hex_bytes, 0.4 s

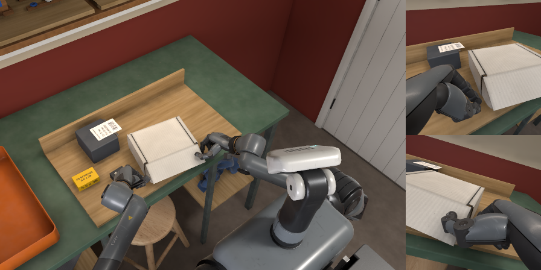R 77 1130 876, -44 90 -5, -49 -19 85, 0, tips 75 43 95, 24 57 123, 6 44 75, -13 40 67. L -139 1096 724, 46 84 30, 53 1 -85, 0, tips 16 -40 123, 24 -50 125, 6 -43 72, -13 -40 64. Base. Camera 1167, 5 76 65, 100 -6 0

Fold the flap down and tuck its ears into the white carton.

7A187481364D627775FE680080080080080080080080080080080080094A84A78893D8E9697FFF8008008008008008008007FF7F38007F97F3800800800
